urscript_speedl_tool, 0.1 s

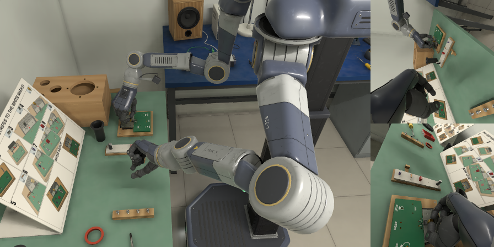R -214 827 881, 0 100 0, -46 1 -89, 1, tips 17 34 107, 19 55 109, 7 43 69, -10 41 61, -22 40 55. L -139 704 539, -67 73 -17, 24 -1 -97, 4, tips 15 -33 125, 16 -60 125, 6 -44 74, -10 -40 66, -21 -39 59. Base. Camera 855, 1 69 72, 100 -1 0

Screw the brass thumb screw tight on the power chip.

speedl(in_tool([-0.007, -0.008, 0.005, -0.01, 0.04, 1.70]), a=5) # right
rq_move(255) # right
set_thumb([0.003, 0.015, -0.010]) # right
set_index([0.000, 0.000, 0.000]) # right
set_middle([0.000, 0.000, 0.000]) # right
set_ring([0.000, 0.000, 0.000]) # right
set_little([0.000, 0.000, 0.000]) # right
speedl(in_tool([0.000, 0.000, 0.000, 0.00, 0.00, 0.00]), a=5) # left
rq_move(244) # left
set_thumb([0.000, 0.000, 0.000]) # left
set_index([0.000, 0.000, 0.000]) # left
set_middle([0.000, 0.000, 0.000]) # left
set_ring([0.000, 0.000, 0.000]) # left
set_little([0.000, 0.000, 0.000]) # left
set_base([0.000, 0.000, 0.00])
